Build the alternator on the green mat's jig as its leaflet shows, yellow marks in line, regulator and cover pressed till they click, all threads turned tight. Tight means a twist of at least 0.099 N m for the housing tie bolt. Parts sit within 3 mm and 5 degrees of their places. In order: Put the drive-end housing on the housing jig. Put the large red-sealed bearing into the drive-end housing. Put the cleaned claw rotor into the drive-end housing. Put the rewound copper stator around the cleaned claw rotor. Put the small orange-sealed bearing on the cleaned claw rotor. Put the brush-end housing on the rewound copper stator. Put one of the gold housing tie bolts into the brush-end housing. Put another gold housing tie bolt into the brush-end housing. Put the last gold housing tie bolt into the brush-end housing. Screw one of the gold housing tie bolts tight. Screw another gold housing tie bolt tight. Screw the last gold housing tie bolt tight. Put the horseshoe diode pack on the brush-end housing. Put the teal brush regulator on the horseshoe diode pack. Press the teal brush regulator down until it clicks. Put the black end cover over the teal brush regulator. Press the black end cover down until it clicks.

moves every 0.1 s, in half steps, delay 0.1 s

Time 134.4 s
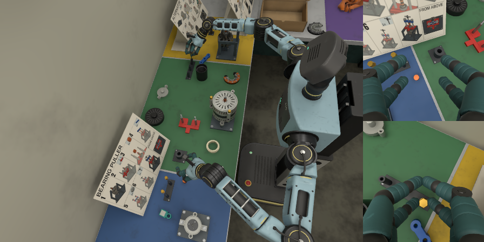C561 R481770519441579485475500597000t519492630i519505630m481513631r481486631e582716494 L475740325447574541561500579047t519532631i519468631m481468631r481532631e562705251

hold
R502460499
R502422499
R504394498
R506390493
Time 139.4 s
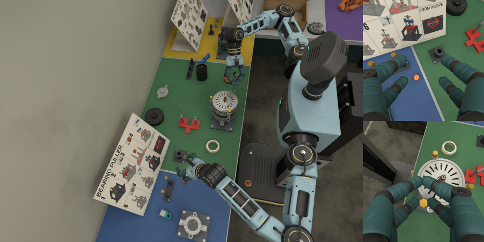C561 R539736428501579438400500499000t519492630i519505631m481513631r481486631e604706500 L475740325447574541561500579047t519532631i519468631m481468631r481532631e561705251

R503566501
R503556501
R504542500
R503528501
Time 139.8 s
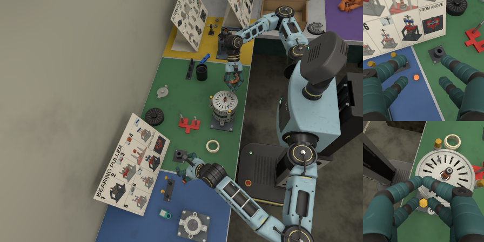C561 R539747428501578438400500499000t519492630i519505630m481513631r481486631e605708500 L475740325447574541561500579047t519532631i519468631m481468631r481532631e561705251

R503520501
R502516499i500496499
R502516499
hold
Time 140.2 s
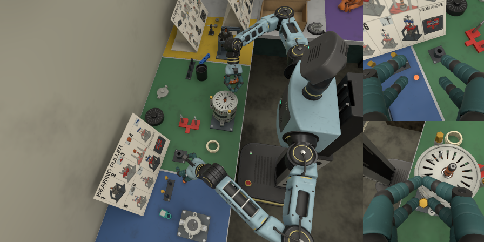C561 R539751428501579438400500499000t519492630i519505630m481513631r481486631e605709500 L475740325447574541561500579047t519532631i519468631m481468631r481532631e561705251

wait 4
Ri500497498
hold
R501500502
hold
hold
R503498501i500497499
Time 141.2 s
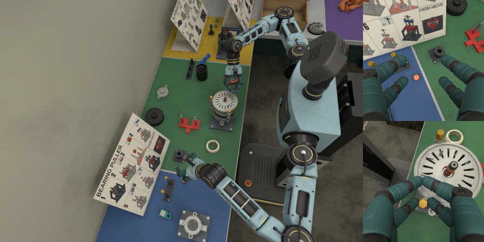C561 R539752428501579438400500499000t519492630i519505630m481513631r481486631e605709500 L475740325447574541561500579047t519532631i519468631m481468631r481532631e561705251

Rt500498500i500501500m500499499r500502499
Rt500492501i500509501m500504500r500497500
Rt500489501i500514501m500507500r500494500
Rt500490500
Rt500495500i500508500
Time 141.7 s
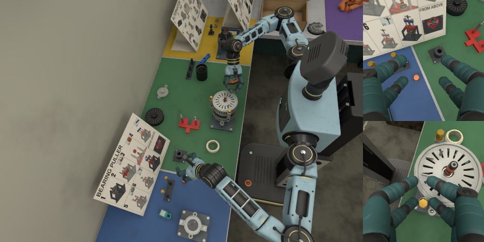C561 R539752429501579438400500499015t519483631i519515631m481517631r481482631e605709500 L475740325447574541561500579047t519532631i519468631m481468631r481532631e561705251

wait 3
R503498501
hold
hold
R502466499
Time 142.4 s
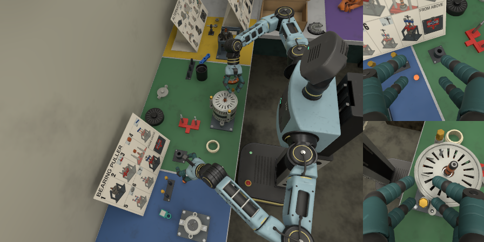C561 R539752429501579438400500499024t519480631i519520631m481520631r481480631e605709500 L475740325447574541561500579047t519532631i519468631m481468631r481532631e561705251

R502440499
R502444499
hold
hold
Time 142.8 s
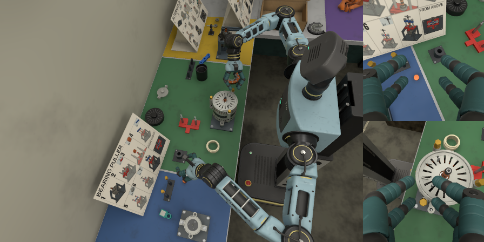C561 R539744429500579439400500499024t519480631i519520631m481520631r481480631e605708500 L475740325447574541561500579047t519532631i519468631m481468631r481532631e561705251

hold
hold
B500501495
B500505482
B500511465
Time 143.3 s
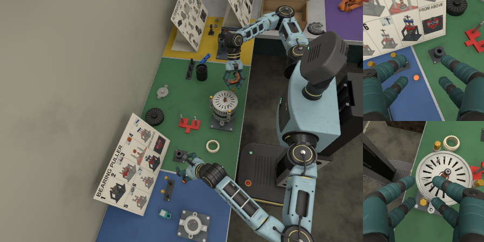C561 R539744429500579438400500499024t519480631i519520631m481520631r481480631e606707500 L475740325447574541562500579047t519532631i519468631m481468631r481532631e561705251

B499516451
B499518441
B500519438
B500518443
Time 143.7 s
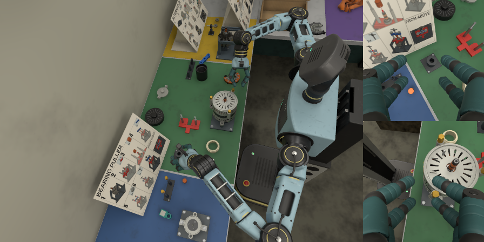C561 R547744432492579439401500513024t519480631i519520631m481520631r481480631e622707494 L469740339453574548572500569047t519532631i519468631m481468631r481532631e544705254

B500514454
B500509469
B500504486
hold
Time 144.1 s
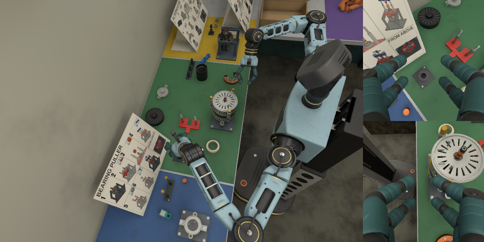C561 R554744435483579441404500527024t519480631i519520631m481520631r481480631e638707485 L464740353461574554581500559047t519532631i519468631m481468631r481532631e526705258

hold
hold
hold
hold
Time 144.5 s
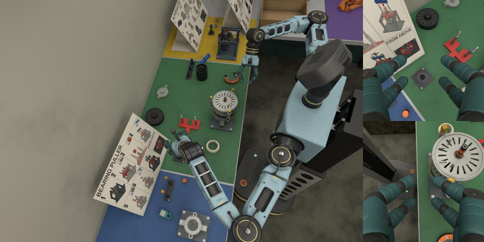C561 R555744435483579441404500528024t519480631i519520631m481520631r481480631e639707485 L464740354461574554581500558047t519532631i519468631m481468631r481532631e526705259

R487500500518488496500
R473502499534474493500
R459502497547466491500
R454504497552464493500
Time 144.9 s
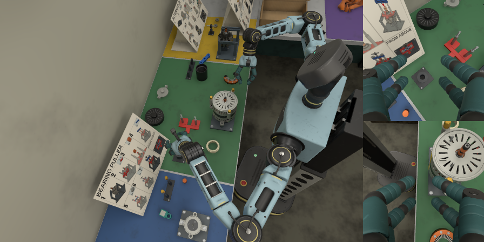C561 R552744435490585449402500519024t519480631i519520631m481520631r481480631e632708486 L465740354461574554581500558047t519532631i519468631m481468631r481532631e526705259

R456504496554462497500
R461504496555462500500
R461504496555462503500
R462506498554464506500
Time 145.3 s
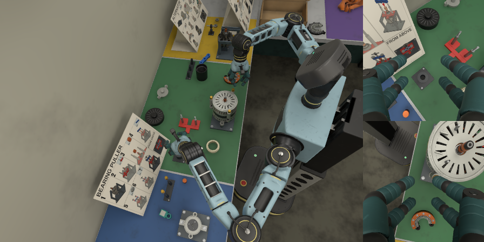C561 R545746436501597477400500496024t519480631i519520631m481520631r481480631e612707486 L464740354461574554581500558047t519532631i519468631m481468631r481532631e526705259

R463514497548466508500
R471520498542470509500e441484479
R481518498528480507500
R493508499515490504500
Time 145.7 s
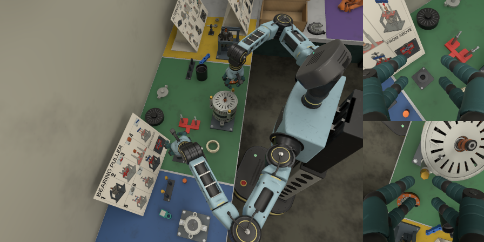C561 R538748436499600504403500476024t519480631i519520631m481520631r481480631e598705483 L464740354461574554581500558047t519532631i519468631m481468631r481532631e526705259

R500502500505496502500
hold
hold
hold
hold
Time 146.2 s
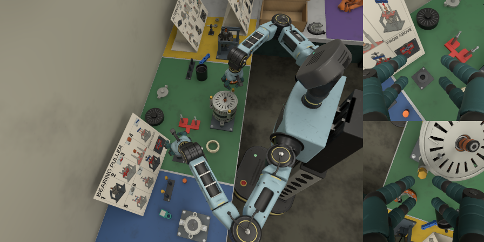C561 R538749436498600509404500474024t519480631i519520631m481520631r481480631e596704482 L464740354461574554581500558047t519532631i519468631m481468631r481532631e526705259

hold
R504500500
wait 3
R510520502500532500500t500503499i500496499m500497499r500504499
R514538502500558500500t500507498i500490497m500490497r500510497
R514536502500554500500t500505500i500495500m500496500r500505500
R510522502500532500500i500497501m500498501r500503501
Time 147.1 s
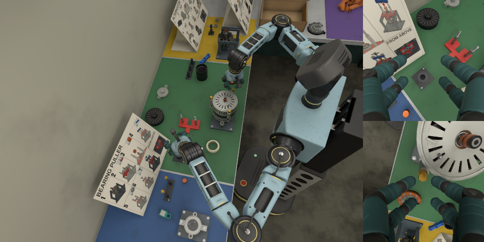C561 R539752436499600509401500488017t519483630i519517630m481517630r481483630e596705482 L464740354461574554581500558047t519532631i519468631m481468631r481532631e526705259

Rt500502501i500504501m500499501r500502501
Rt500504501m500497501r500503501
Rt500504500m500496500r500504500
Rt500499500i500501500m500496500r500504500
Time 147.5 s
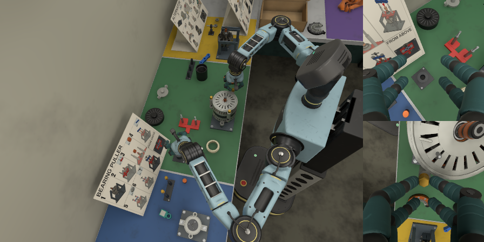C561 R540755436500600509400500502013t519487631i519517631m481514631r481488631e597706482 L464740354461574554581500558047t519532631i519468631m481468631r481532631e526705259

Rm500496500r500505500
R500500500500502500500i500501500m500496500r500505500
Rm500496500r500505500
R504498500500508500500m500496500
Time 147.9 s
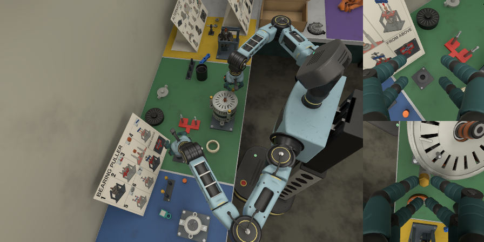C561 R540755436501600509400500503015t519486631i519518631m481509631r481493631e596706482 L464740354461574554581500558047t519532631i519468631m481468631r481532631e526705259

R510498498500544500500t500502499i500498500m500498499r500502499
R516498497500586500500t500508497i500489497m500490495r500511495
R519500493500618500500t500514494i500480492m500481490r500519489
R518500491501630502500t500515493i500478490m500478487r500523486
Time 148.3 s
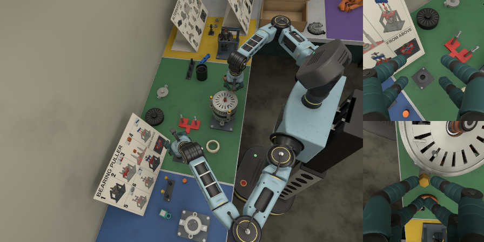C561 R541755436503600508403501525012t519488631i519516630m481507631r481495631e596707482 L464740354461574554581500558047t519532631i519468631m481468631r481532631e526705259

R516500488501634502500e500498500
R513498485501636502500e501494502
R509498482500636500500t500514494
R507498481498636501500
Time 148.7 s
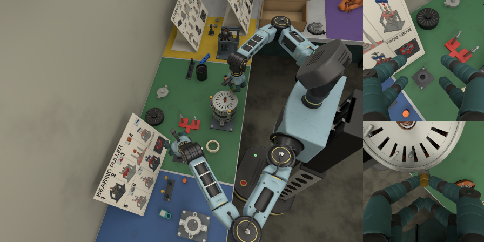C561 R543755434507600505450500586008t519489630i519514630m481506630r481496630e596707482 L464740354461574554581500558047t519532631i519468631m481468631r481532631e526705259

R502498481498636501500
R499498483500636500500
R495498485500636500500
R493498486500636500500
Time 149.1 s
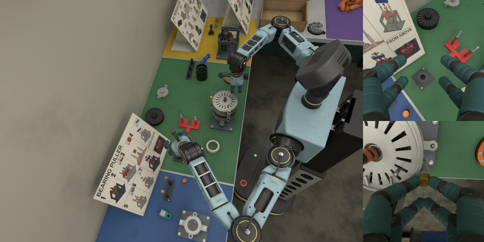C561 R544755430508600498529500596008t519489630i519513630m481506630r481496630e596707482 L464740354461574554581500558047t519532631i519468631m481468631r481532631e526705259

R490498487500636500500e504492503
R489498490500628500500t500511495i500485493m500483491r500517490
R493498494500590500500t500504498i500495498m500494497r500506497
R499496498501548502500t500499500i500501500m500501500r500499500
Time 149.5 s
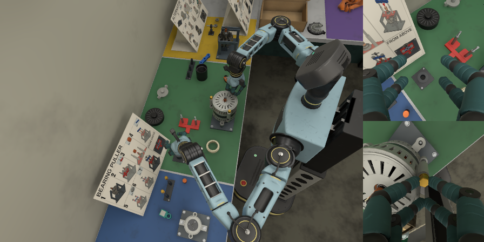C561 R541755427505600492589500546009t519489630i519513630m481506630r481496630e596706482 L464740354461574554581500558047t519532631i519468631m481468631r481532631e526705259

Rt500497500i500503500m500503500r500497500
Rt500496500i500505500m500505500r500495500
R503498501t500494500i500507501m500509500r500489500
Rt500494500i500503501m500509500r500489500
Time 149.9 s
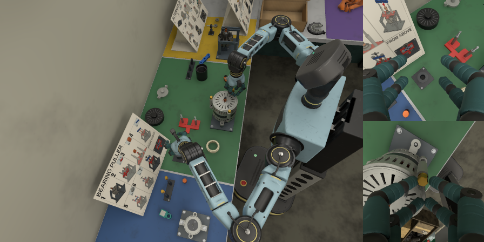C561 R541755427502600492597500526016t519484631i519516630m481509630r481493631e597706482 L464740354461574554581500558047t519532631i519468631m481468631r481532631e526705259

Rt500498500i500500501
Rt500501500
R505498502500476500500
R511496504500434500500
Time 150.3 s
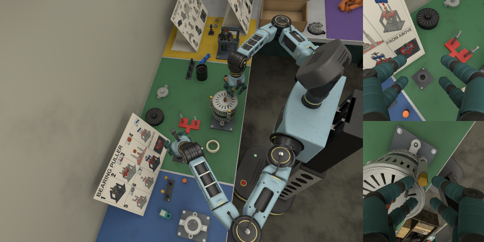C561 R541755427502600492596500526022t519480631i519519631m481518630r481482631e597706482 L464740354461574554581500558047t519532631i519468631m481468631r481532631e526705259

R515496508500398500500
R517498512500378500500
R516500515500372500500
R512500516500370500500
